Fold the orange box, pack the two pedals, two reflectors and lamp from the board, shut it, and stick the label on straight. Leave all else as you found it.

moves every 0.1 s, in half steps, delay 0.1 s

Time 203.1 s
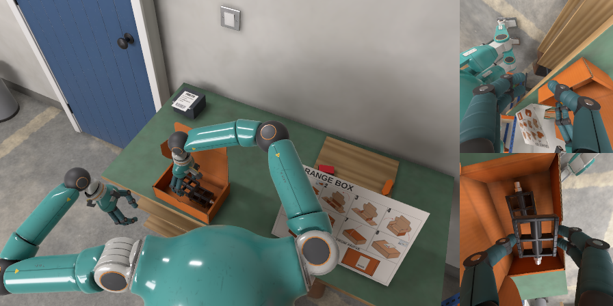C552 R461761424500600499446499416062t500461645i512539647m488539647e529682403 L421758386550587499502500600036t500527646i512474646m488474646e357724322

R489500535
R500498508502496500500
hold
hold
hold
hold
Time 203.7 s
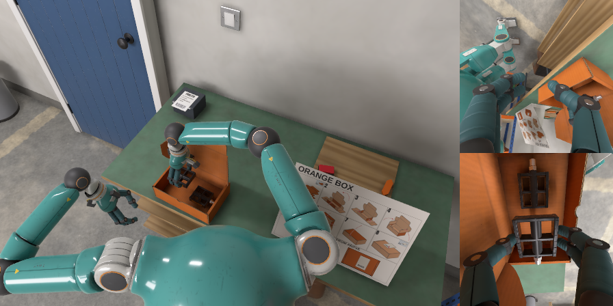C552 R459762428500600500451500413062t500461645i512539647m488539647e527684403 L421758386550587499502500600036t500527646i512474646m488474646e357724322

R498534502
R495572505
R491590504
R489582506
R493564504
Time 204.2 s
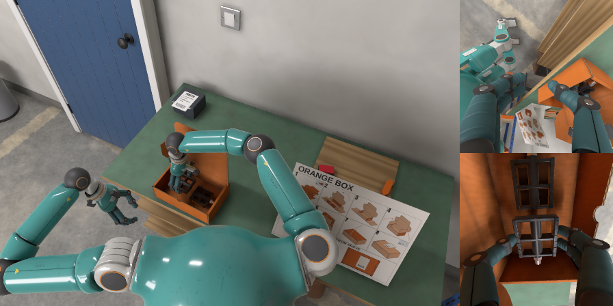C552 R458778429500600500450500413062t500461645i512539647m488539647e523695402 L421758386550587499502500600036t500527646i512474646m488474646e357724322

R498542500
R500520500
hold
hold
hold
Rt500515498i500488499m500488499
